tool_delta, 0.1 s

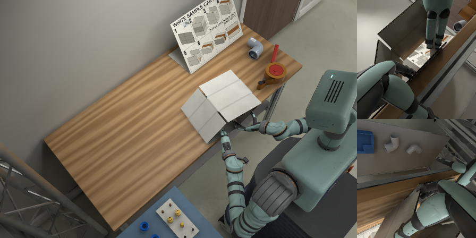R 271 1376 785, -40 11 91, -74 55 -39, 81, tips 14 -5 104, 18 90 104, 3 89 105. L 164 1444 710, -19 70 69, 19 71 -68, 81, tips 13 11 103, 18 -91 104, 3 -92 105. Base. Camera 1419, -3 87 49, 100 4 0

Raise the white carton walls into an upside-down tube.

R497494501493499512483t498511500i500500500m500487501 L500502502499500500500t500500500i500502501m500503501 B500500500
